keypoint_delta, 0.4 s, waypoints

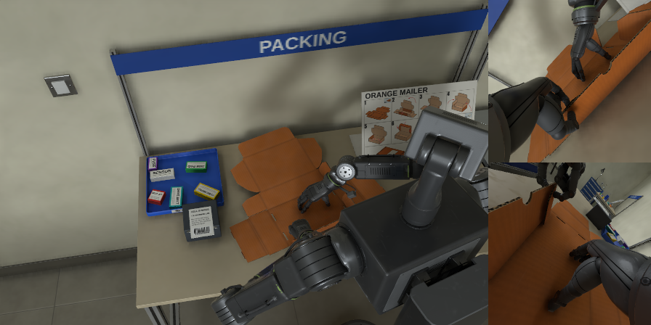R 185 1314 899, -3 100 1, -97 -3 -25, 81, tips 13 -11 103, 18 87 105, 3 88 106, -10 90 102, -23 88 86. L 125 1275 763, -5 98 21, 25 21 -94, 2, tips 13 -27 90, 16 -46 90, 5 -37 53, -8 -34 48, -18 -34 43. Base. Camera 1327, -4 76 65, 100 5 0

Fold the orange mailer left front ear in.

R498510501508498497507503498t501503501i500502500m499505500r500500500l500499500 L505503503500500503502502495t501494498i501506497m500500500r499499499l500500500 B500500500
